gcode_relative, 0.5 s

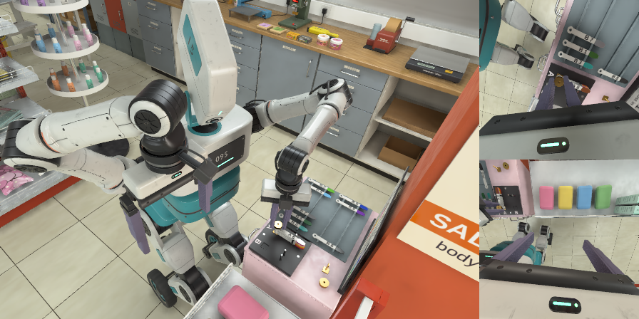R 336 -285 307, 0 0 -100, 0 -100 0, 128. L 371 35 48, 0 0 -100, 77 64 1, 23. Base. Camera 645 -452 785, -51 54 -67, 69 72 6

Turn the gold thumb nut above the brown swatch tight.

T2 G91 G1 X-0.4 Y-0.4 Z-0.2 A-0.4 B0.0 C-60.0 S0.2
